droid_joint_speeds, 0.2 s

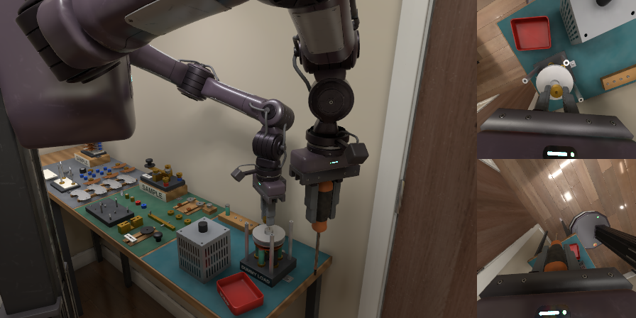R joints 115 53 -127 115 -69 7 -122, 431 -251 333, 0 0 -100, -100 -1 0, 29. L joints 60 16 -85 76 -78 -27 146, 454 30 163, 1 0 -100, 1 100 0, 23. Torso joints 944. Base. Camera 116 -721 647, 30 88 -36, 94 -33 -1

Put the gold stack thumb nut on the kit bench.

[0.01, 0.00, 0.01, 0.00, -0.01, 0.01, 0.01, 1.00, 0.28, 0.41, -0.56, 0.53, 0.31, 0.30, -0.97, 1.00, -0.003, 0.000, 0.000, 0.00]
